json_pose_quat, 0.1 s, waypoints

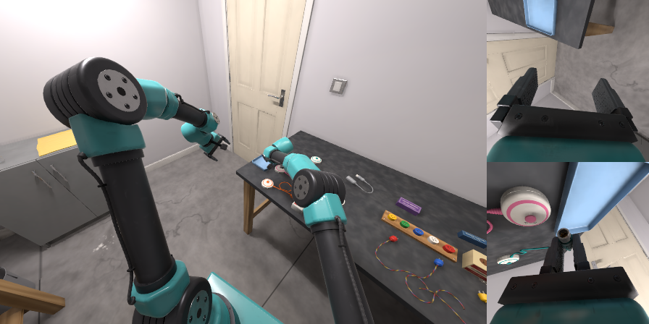R 821 257 86, 53 26 -80, -15 96 22, 18. L 556 476 224, 56 -20 -81, -77 23 -59, 94. Camera 43 43 710, 66 38 -65, 50 -86 0
{"right": {"position": [0.821, 0.257, 0.086], "rotation": [0.286, -0.039, 0.949, 0.127], "gripper": 0.018}, "left": {"position": [0.556, 0.476, 0.224], "rotation": [0.175, -0.563, 0.766, -0.257], "gripper": 0.094}}

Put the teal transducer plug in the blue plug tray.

{"right": {"position": [0.809, 0.304, 0.084], "rotation": [0.284, 0.018, 0.948, 0.140], "gripper": 0.000}, "left": {"position": [0.556, 0.475, 0.224], "rotation": [0.172, -0.560, 0.767, -0.261]}}
